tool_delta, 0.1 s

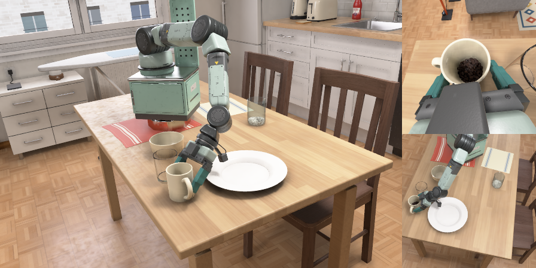R -94 562 941, -56 68 -48, -65 0 76, 94. Camera 609, -3 40 92, 100 7 0

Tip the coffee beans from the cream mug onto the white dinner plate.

R500500499500500500469
